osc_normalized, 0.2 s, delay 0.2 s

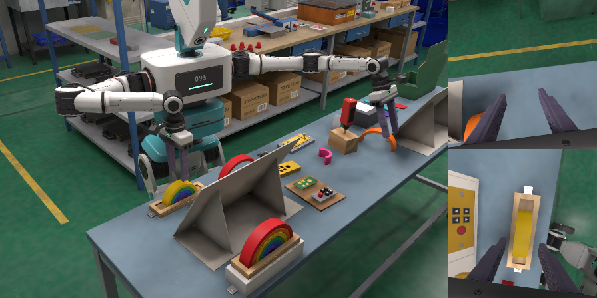R 364 -212 119, 1 0 -100, -99 -15 -2, 62. L 590 581 158, 40 7 -91, 20 -98 1, 62. Base. Camera 1403 -676 865, -74 46 -50, 53 85 0

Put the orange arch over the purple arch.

[0.000, 0.000, 0.000, 0.000, 0.000, 0.000, 0.03, -0.002, -0.001, -0.001, 0.000, 0.000, 0.000, 0.03, -0.054, 0.000, 0.059]
